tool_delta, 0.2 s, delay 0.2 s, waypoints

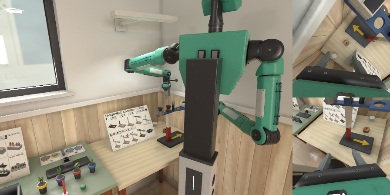R 357 536 1207, -73 64 25, 32 -1 95, 69. L 188 423 1585, 7 100 -3, -40 0 -92, 72. Base. Camera 766, -1 26 96, 100 3 0

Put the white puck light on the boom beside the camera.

R500500500499500500500 L449477582501497504500 B500500500
